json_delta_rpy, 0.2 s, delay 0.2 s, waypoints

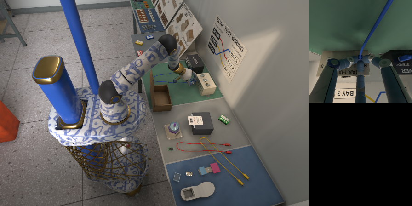R 579 360 846, 69 15 -71, 18 91 37, 5, tips 0 -15 146, 13 6 146, -1 1 140. Base. Camera 208 -567 1808, 6 60 -80, 100 -5 4

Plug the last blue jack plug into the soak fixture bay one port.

{"arm": {"position": {"x": -0.8, "y": 0.0, "z": -0.3}, "rotation": {"roll": 0.1, "pitch": -0.3, "yaw": -0.1}, "grip": 0.06, "thumb": {"thumb_x": 0.0, "thumb_y": -1.8, "thumb_z": -0.1}, "index": {"index_x": 1.0, "index_y": 0.0, "index_z": -0.5}, "middle": {"middle_x": -2.3, "middle_y": 0.8, "middle_z": 0.2}}, "base": {"forward": -0.2, "left": -0.5, "turn_left": 0.0}}
